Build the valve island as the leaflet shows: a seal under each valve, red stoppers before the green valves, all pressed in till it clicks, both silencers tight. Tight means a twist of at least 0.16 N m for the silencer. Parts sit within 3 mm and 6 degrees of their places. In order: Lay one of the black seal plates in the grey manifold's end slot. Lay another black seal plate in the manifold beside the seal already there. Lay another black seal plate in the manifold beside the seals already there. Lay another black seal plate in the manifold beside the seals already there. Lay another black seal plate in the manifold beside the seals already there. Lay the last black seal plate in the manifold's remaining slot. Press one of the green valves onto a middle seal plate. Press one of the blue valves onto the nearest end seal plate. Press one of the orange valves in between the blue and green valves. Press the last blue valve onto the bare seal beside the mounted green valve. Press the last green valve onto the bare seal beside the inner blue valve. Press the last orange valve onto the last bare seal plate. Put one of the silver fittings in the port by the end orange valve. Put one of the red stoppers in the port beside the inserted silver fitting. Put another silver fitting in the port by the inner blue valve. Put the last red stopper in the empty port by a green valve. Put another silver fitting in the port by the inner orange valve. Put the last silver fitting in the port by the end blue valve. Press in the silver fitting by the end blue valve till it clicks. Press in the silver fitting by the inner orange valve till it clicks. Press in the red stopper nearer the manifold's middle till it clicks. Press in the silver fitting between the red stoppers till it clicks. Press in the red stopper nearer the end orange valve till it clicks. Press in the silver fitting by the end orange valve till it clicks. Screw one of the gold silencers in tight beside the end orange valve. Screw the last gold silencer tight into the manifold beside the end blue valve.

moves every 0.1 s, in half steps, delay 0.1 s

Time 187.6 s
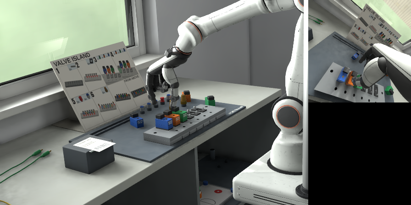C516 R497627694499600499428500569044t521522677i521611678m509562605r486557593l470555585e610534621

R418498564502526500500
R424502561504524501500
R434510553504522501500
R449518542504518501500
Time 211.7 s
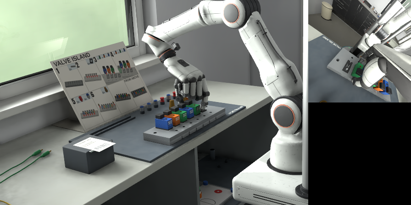C516 R526640715502600497579497438044t522521676i522611678m509561603r486557588l469556581e565547663

R501462506500492500500r500500503l501500502
R501464518500482500500m500500501r500500503
R500472535500466500500r500500503
R499480549500450500500
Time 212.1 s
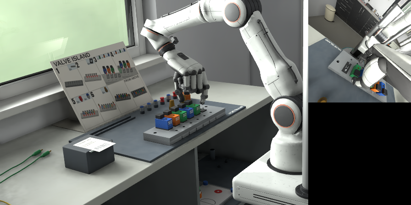C516 R526633717501600497583497444043t522522676i522611678m509562605r486557592l470556584e565546662

R499488563502436500500
R499494573502428500500
R500498577502422500500
R499498582502418502500
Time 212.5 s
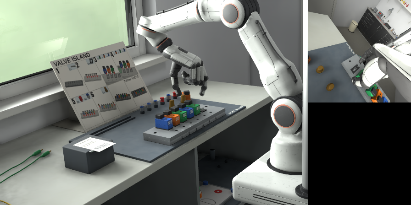C516 R525630730502600497599498485043t522522676i522611678m509562605r486557594l470556585e564547662

R499496582505416503500
R499496584505414503500
R499498582505414503500
R501498583505416503500
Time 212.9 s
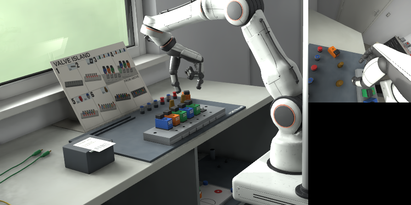C516 R525630748503600497589499545043t522522676i522611678m509562605r486557594l470556585e568544659

R501498583505416503500
R500496579505418503500
R501496573505422505500
R502498567505430505500
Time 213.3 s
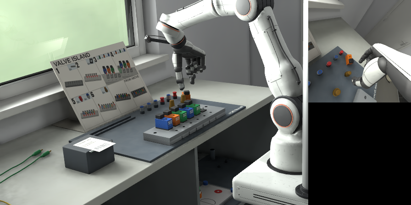C516 R524631766503600497546501589043t522522676i522611678m509562605r486557594l470556585e575541657

R502502558505440505500
R501506551505450505500
R503512538505462505500
R503516526505474503500
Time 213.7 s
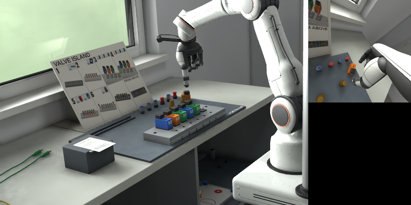C516 R524632779503600498501502600043t522522676i522611678m509562605r486557594l470556585e579541661

R502510512505488503500
hold
hold
hold
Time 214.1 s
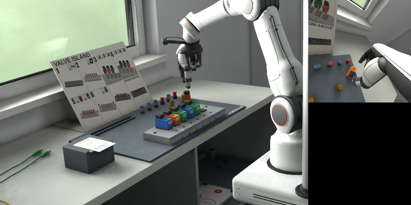C516 R524634783502600500489500599043t522522676i522611678m509562605r486557594l470556585e580542662

R498512498500500502500
R495522497501498504500
R495528497
R497526496
